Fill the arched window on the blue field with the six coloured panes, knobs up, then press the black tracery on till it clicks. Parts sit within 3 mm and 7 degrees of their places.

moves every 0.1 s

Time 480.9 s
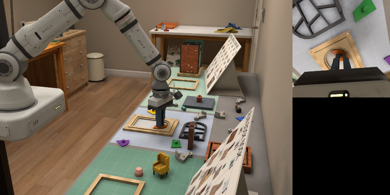C521 R515638534500600500439500421010e454510529

R500503500
hold
R500501499
hold
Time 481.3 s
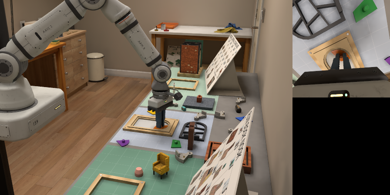C521 R515639534500600500439500421010e455510529

hold
R500500500
hold
R500500500500500500511
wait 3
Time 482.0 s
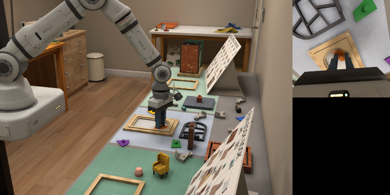C521 R515639534500600500439500421021e455510529

R500499500
R500493500
R499485499500500500509
R494472495
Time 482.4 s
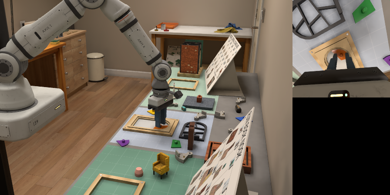C521 R515636534500600500439500421030e453508529

R488464490
R477466481
R466476472
R460486466
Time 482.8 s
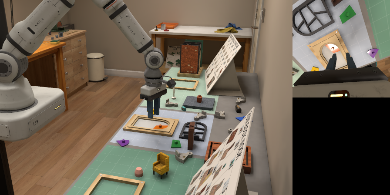C521 R506623526501600500439500421030e443497524

R458494465
R458500465
R459504466
R463512469
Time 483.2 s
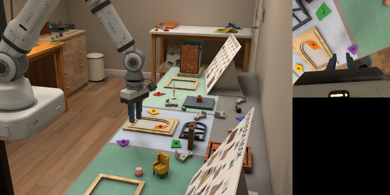C521 R488622511501600500439501421030e434489517

R468519474
R480520484
R491515493
R498509499
